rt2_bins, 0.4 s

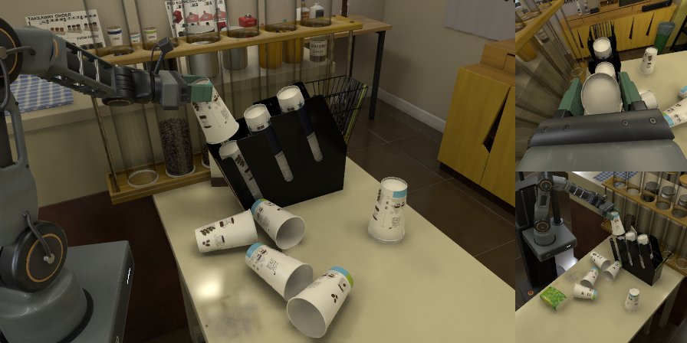R 381 376 1224, 94 26 -20, 27 -96 0, 55. Base. Camera 394 -539 1567, 10 84 -54, 99 -14 -3

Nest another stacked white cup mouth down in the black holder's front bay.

0 143 132 85 126 130 128 111 128 128 128
